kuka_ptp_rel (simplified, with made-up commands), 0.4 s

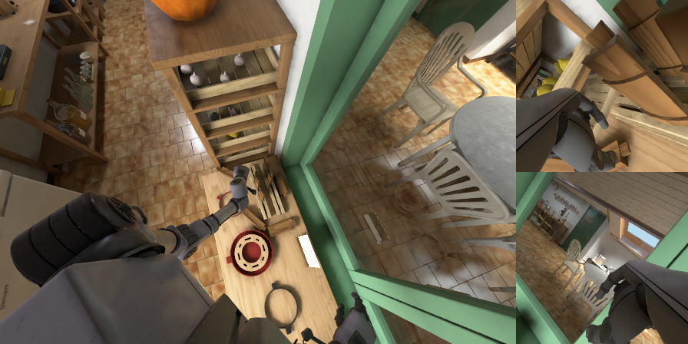R joints -54 -1 136 -22 -19 24, 269 -290 348, 47 -7 -88, 87 -12 47, 24, tips 15 20 124, 23 73 125, 5 44 75, -11 40 66, -27 38 60. L joints -6 0 66 -52 -39 59, 397 345 77, -6 26 -96, -88 -47 -7, 20, tips 15 -22 124, 23 -70 125, 5 -44 74, -11 -40 66, -27 -37 60. Torso joints 723. Base. Head 43 68. Camera 202 39 1011, 27 26 -93, 68 -73 0

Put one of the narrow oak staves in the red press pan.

R: PTP_REL {A1 0.00, A2 -0.05, A3 0.02, A4 0.08, A5 -0.01, A6 -0.11}
R: GRIP(24.1)
L: PTP_REL {A1 0.43, A2 0.24, A3 -1.53, A4 -0.83, A5 0.74, A6 1.33}
L: GRIP(19.8)
